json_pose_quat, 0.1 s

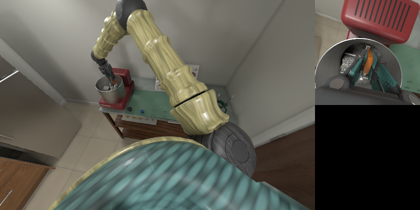R 965 -222 243, 13 -15 -98, -74 -67 1, 13. Base. Head -39 52. Camera 108 -48 840, 47 -39 -79, -64 -77 0
{"arm": {"position": [0.965, -0.222, 0.243], "rotation": [0.044, 0.909, -0.405, 0.091], "gripper": 0.013}, "base": [0.000, 0.000, 0.000], "head": [-0.689, 0.910]}

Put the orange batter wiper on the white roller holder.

{"arm": {"position": [0.965, -0.222, 0.237], "gripper": 0.001}}
